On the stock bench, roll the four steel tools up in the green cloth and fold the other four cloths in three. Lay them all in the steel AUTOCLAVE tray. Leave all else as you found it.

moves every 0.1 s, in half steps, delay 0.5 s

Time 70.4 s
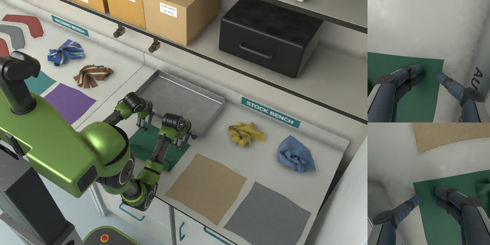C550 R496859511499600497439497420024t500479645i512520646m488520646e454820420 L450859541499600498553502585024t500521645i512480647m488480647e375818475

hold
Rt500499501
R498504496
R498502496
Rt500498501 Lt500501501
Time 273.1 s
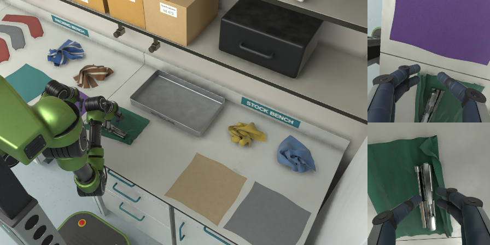C550 R412849531500600500447500415025t500479645i512521647m488521647e405823434 L364845549500600500538500592030t500524646i512477647m488477647e306823472

R530508475 L518512480
hold
R507502491
hold
hold
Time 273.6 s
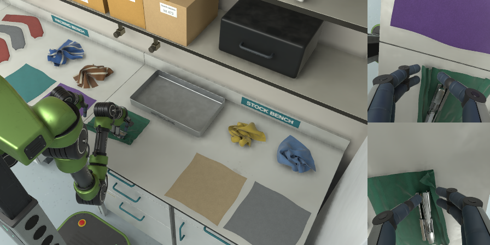C550 R426848519500600500446500416025t500479645i512521647m488521647e406823424 L371849542500600500538500592030t500524646i512477647m488477647e304823472

hold
R502504502496500502500t500491501i500509500m500509500 L500504496t500495500i500506500m500505500
R505510506493498507500t500490501 L499512494
R505516508489498509500t500492500 L499518492t500495500m500505500
R505518508487498509500 L499520492t500494498i500504498m500504499
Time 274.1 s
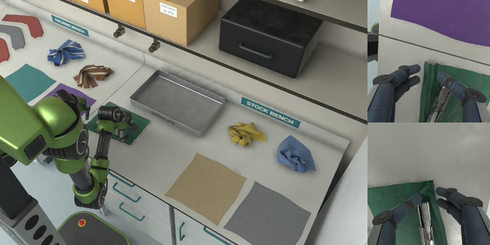C550 R429849517500600500446500416025t500479645i512521647m488521647e406823422 L372850541500600500538500592030t500524646i512477647m488477647e303823472

R505522506487500507500 L499522492t500499500i500501500m500501500
R502522504489500507500 L499522494
R500524500491500507500 L500522496
R500522500492500505500 L500522496
R500522498492500505500 L500522496
R500520498 L500520498
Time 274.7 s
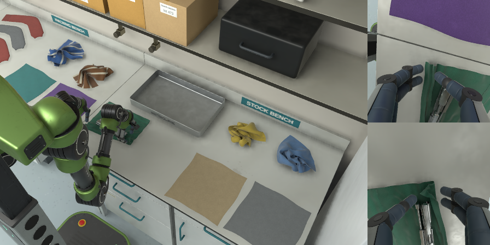C550 R430851518496600494447492416043t500469645i512529647m488529647e407823427 L372853540500600500538500592017t500517645i512483646m488483646e302822471

R500514498496500502500 L500514498
hold
L500502498
hold
hold
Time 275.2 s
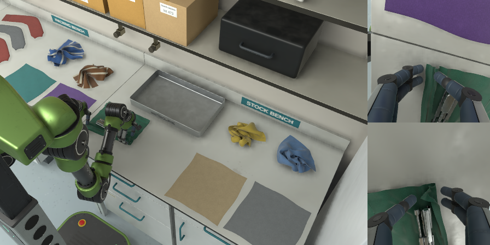C550 R430856518492599488447485416044t500469645i512530647m488530647e408823430 L373857539500600500538500592018t500518646i512483647m488483646e301822470

hold
L500500498
L500502498
L500504498
L500504498
L498506498
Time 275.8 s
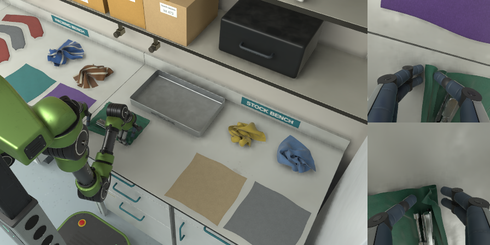C550 R430858518491599486448483417044t500469645i512530647m488530647e408823430 L373859539500600500538500592018t500518646i512483647m488483646e300822470

L498506498500500502500
hold
hold
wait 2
R498500498t500505500i500494500m500495500 Lt500496500i500506499m500505500
Li500506500
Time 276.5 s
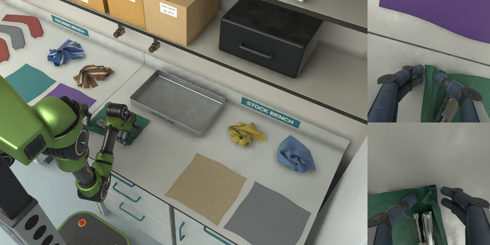C550 R430858518491599486448483417044t500469645i512530647m488530647e408823430 L373860539500600500538500592018t500517645i512483647m488483646e300822470

Rm500495500 L498506496t500496500m500505500
Rt500505500i500494500m500495500 Lt500496501i500505500m500505500
Ri500494500m500495500 Li500505500m500505500
R498498498t500504500i500494500m500495500 Lt500497501i500505500m500505500
Rt500504500i500494500m500495500 Lt500496500i500505500m500505500
Rt500504500i500494500m500495500 Lt500496500i500505500m500505500
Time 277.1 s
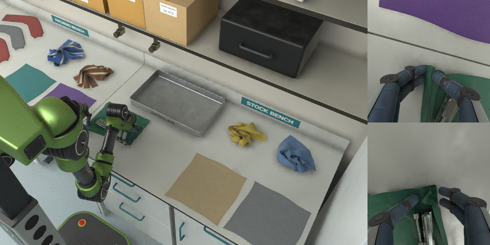C550 R430858518491599486448483417035t500473645i512525647m488526647e408823430 L373860539500600501538499592010t500514645i512487647m488486647e300822470

R498500496t500504500i500494500m500495500 Lt500496501i500506500m500505500
Rt500504500i500494500m500495500 Lt500496501i500506500m500505500
Rt500504500i500494500m500495500 Lt500499500i500503499m500502499
Rt500504500i500494500m500495500 Lt500492496i500509496m500508496
Rt500504501i500494500m500494500 Lt500485492i500514493m500514494
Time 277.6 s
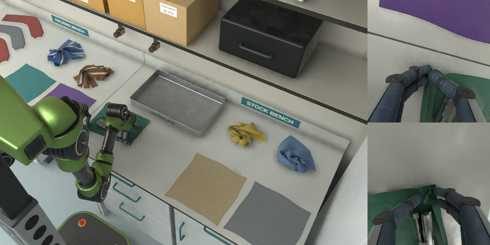C550 R429858518491599486448483417022t500479645i512517647m488519647e408823430 L373860539500600501538499592000t500508645i512493647m488493647e300822470

Rt500504501i500494500m500494500 Lt500481490i500517492m500516492
R498498498t500505500i500494500m500494500
Rt500506499i500494499m500494499
Rt500506499m500494499
Rt500506500m500495500
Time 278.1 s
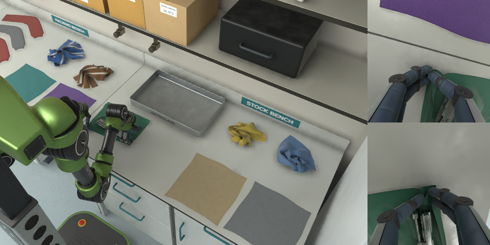C550 R429858518491599486448483417008t500485645i512509647m488512647e408823430 L373859539500600501538499592000t500507646i512495648m488495647e300822470

Rm500496500
Rt500506499
Rt500508496i500492497m500494497
Rt500514492i500487494m500489494
Rt500519489i500483492m500485492
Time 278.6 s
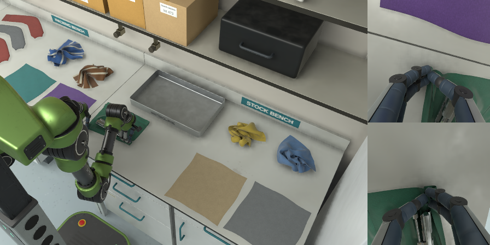C550 R429858518491599486448483417000t500491646i512503647m488504646e408823430 L373859539500600500538500592000t500506645i512496647m488496647e300822470

hold
hold
R497496494 L500500498498500500500
R495490492 L500492500496502500500
R495486490498500500500 L500482500494504503500
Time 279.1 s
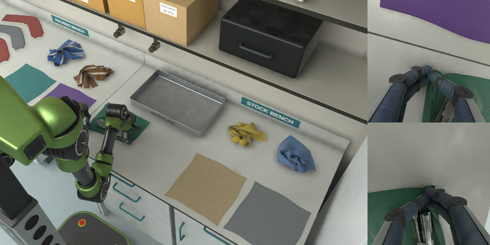C550 R429858518491599486448483417000t500493646i512502647m488502647e408823430 L373859539500600500538500592000t500506645i512496647m488496647e300822470

R495484490 L500474502494506503500
R495482490 L502470504492508505500
R495480490 L505470506490508505500
R495480490 L507472509490510505500
R497480492 L509476513488510505500
R497480494 L510478517488508505500
R497480494 L510480519490508505500
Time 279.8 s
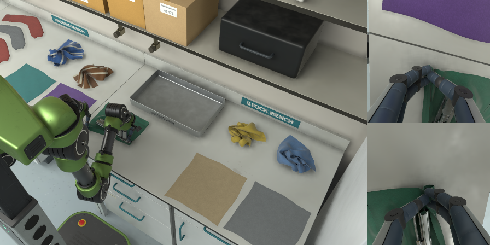C550 R429856517491598485448483417000t500494645i512502647m488502647e408823429 L373858539499600498539502592000t500506645i512497647m488496647e302823471

R497480494 L512482521490508505500
R497478494 L512482521492508505500
R500480496 L512484519492506505500
R500482496 L512486517494506503500
L509490511
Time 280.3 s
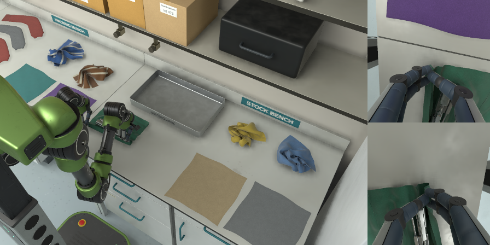C550 R428852515491598485448483417000t500494645i512502647m488502647e408823429 L374853542495599491545510589000t500506645i512497647m488496647e308823476

hold
hold
hold
hold
hold
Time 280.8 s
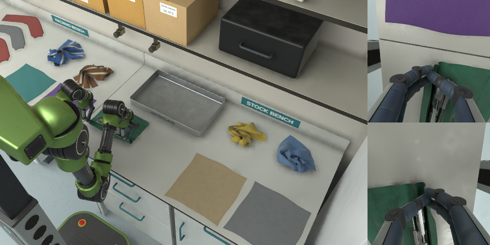C550 R428849515491598485448482417000t500494645i512502647m488502647e408823430 L377849546491599486549516586000t500506645i512497647m488496647e315823482

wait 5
R503494506498500502500 L503494506498500502500
R509490511496500502500 L505490514496498504500
R514486521494500505500 L510486521494498505500
R517488524492500505500 L513486525492498505500
R517490526492500505500 L517488526492498505500
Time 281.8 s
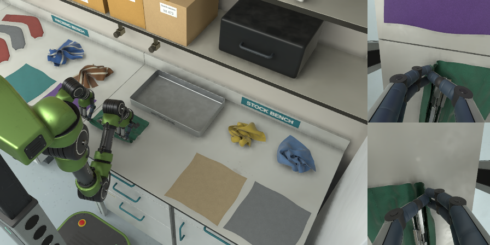C550 R428848515491598485448482417000t500494645i512502647m488502647e408823430 L377849547491599485549517585000t500506645i512497647m488496647e316823484

R517492526492500505500 L517490528493498507500
R519496528492500505500 L517496528491500507500
R519502528491500507500 L517498528491500507500
R519504528489500507500 L519504528489500507500
R517508528489500507500 L519506528489500507500
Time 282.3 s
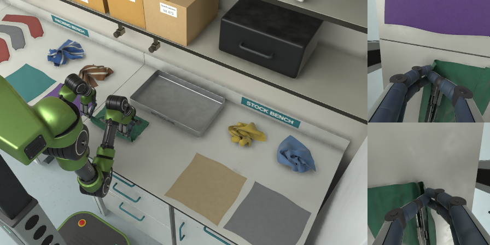C550 R430846518488598482448478417000t500494645i512502647m488502647e409822435 L379847550489598482548521585000t500506645i512497647m488496647e320823487

R517510526489500507500 L519510528489500507500
R517512526491500507500 L517512526489500507500
R517516524491500507500 L515516525491500507500
R514518521490500505500 L514518523490500505500
R512520519490500505500 L512520519492500505500
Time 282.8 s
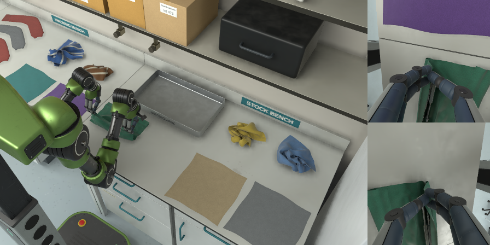C550 R434846523484596475449471419000t500494645i512502647m488502646e412820444 L383847556484596475547529584000t500506645i512497647m488496647e327821495

R510520515492500505500 L510520515492500505500
R507514509 L505516510
hold
hold
R500500498
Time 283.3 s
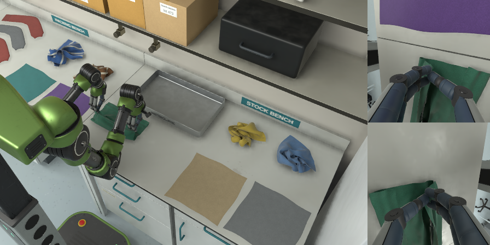C550 R437849529480593468451462421000t500494645i512502647m488502646e415817453 L386850561480593468545538581000t500506645i512497647m488496647e333818503

L500498498
hold
hold
hold
hold
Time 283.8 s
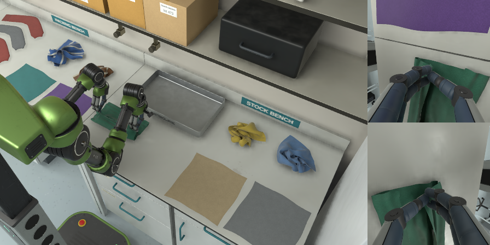C550 R438852530478591466452459423000t500494645i512502647m488502646e417816456 L387852563478591466544541580000t500506645i512497647m488496647e336817505

L500498500
hold
hold
L500500498
hold
hold
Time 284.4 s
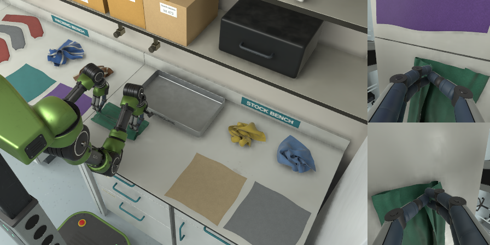C550 R438852530478591466452460422000t500494645i512502647m488502646e417816456 L387852563478591466544541580000t500506645i512497647m488496647e336817505

L500498498
hold
hold
hold
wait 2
R500502502498500500500 L502502502498500500500
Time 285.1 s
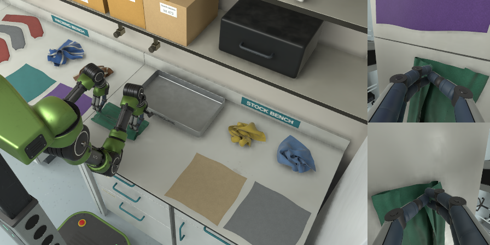C550 R438852530478591466452460422000t500494645i512502647m488502646e417816456 L387852563478591466544541580000t500506645i512497647m488496647e336817505

R503506506496500502500 L502506504496500502500
R505510510494500503500 L505510508494500503500
R507514511494500503500 L505512510494500503500
R507516511494500503500 L507514509494500503500
R507514509494500503500 L507514509494498503500
R507514507494500503500 L505514508494498503500
R505516506492500505500 L505516506494500505500
R505516506492500505500 L505516506494500505500
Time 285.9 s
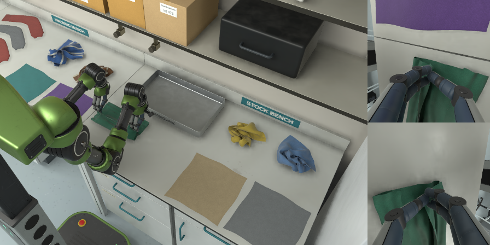C550 R438853531477590464452457423000t500494645i512502647m488502646e417815457 L388853563477590464544543579000t500506645i512497647m488496647e337816507

R503516506492500505500 L504514504494500505500
L502510502
hold
hold
hold
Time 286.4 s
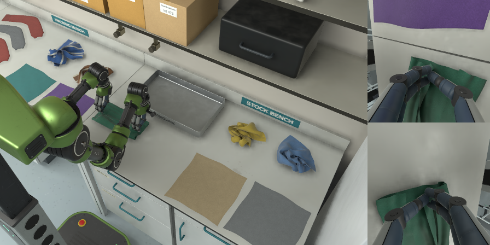C550 R440856533475588460453453425000t500494645i512502647m488502646e419813461 L389856565475588460542547577000t500506645i512497647m488496647e339815510

hold
hold
hold
hold
hold
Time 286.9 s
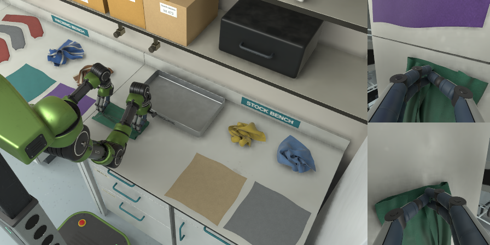C550 R440858534473586457454450427000t500494645i512502647m488502646e420812463 L389858566474587458541550576000t500506645i512497647m488496647e340813511

hold
hold
L498498498498500500500
hold
hold
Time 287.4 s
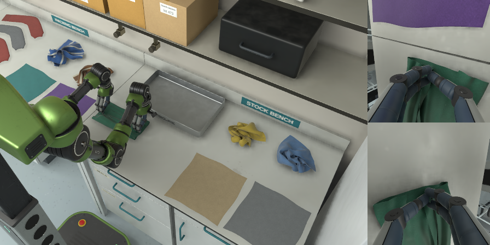C550 R440858534474586457454450427000t500494645i512502647m488502646e420812463 L389858566474587458541550576000t500506645i512497647m488496647e340813511

hold
hold
hold
hold
hold
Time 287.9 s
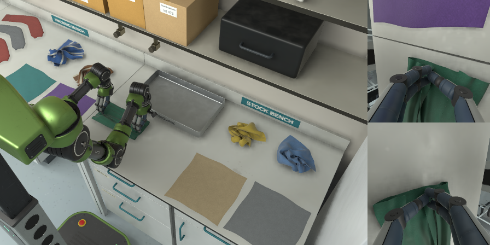C550 R440858534474587457454450427000t500494645i512502647m488502646e420812463 L389858566473586457541550576000t500506645i512497647m488496647e340813512

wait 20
Rt500517491 Lm500515493
Rt500512493i500491494m500492495 Lt500488494i500509495m500510495
Rt500500498i500504498m500504499 Lt500500498i500498498m500498498
Rt500491500i500513499m500512500 Lt500509500i500489499m500490499
Rt500489501i500514500m500514501 Lt500511501i500487500m500488500
Rt500489502i500513501m500512501 Lt500511502m500489501
Rt500495501i500506501m500506501 Lt500505501i500495501m500495501
Ri500501500m500501500 Lt500503500
Rt500498500
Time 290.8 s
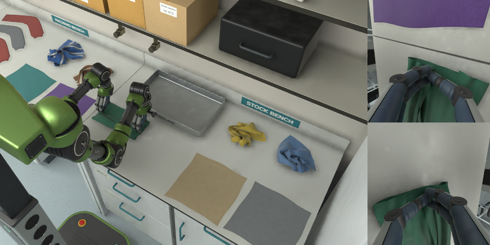C550 R440858534474587457454450427000t500493644i512504646m488504646e420812463 L389858566473586457541550576000t500507644i512495646m488494646e340813512

L500500500
R500498498 L500498500
R500496500t500497501 L500496500t500503501
R500492500 L500494500
L500494500
